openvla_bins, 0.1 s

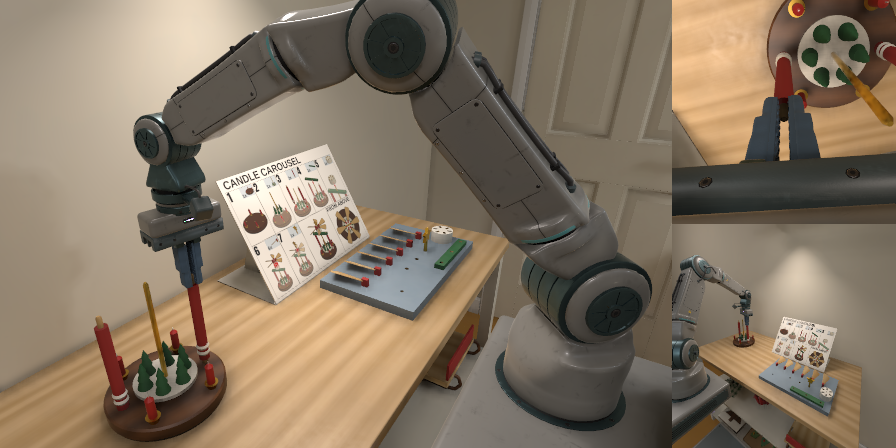R -231 85 678, 1 92 40, -71 29 -65, 7. Base. Camera 544, -1 -92 -40

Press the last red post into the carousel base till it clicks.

128 130 129 128 128 128 0 128 128 128
